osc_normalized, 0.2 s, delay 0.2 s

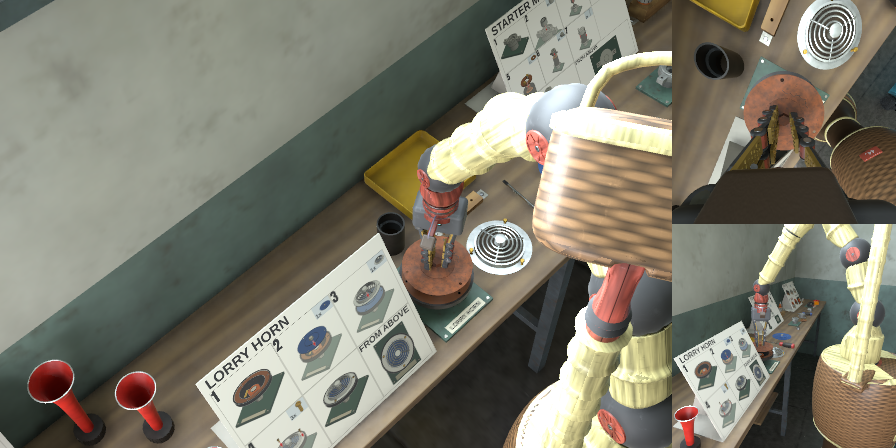R 512 104 134, 0 0 -100, -60 -80 0, 17. Base. Camera -312 505 1552, 56 -14 -82, -34 -94 -7

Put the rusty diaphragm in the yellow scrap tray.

[0.202, -0.075, 0.055, 0.000, 0.000, 0.000, 1.00, 0.000, 0.000, 0.000]
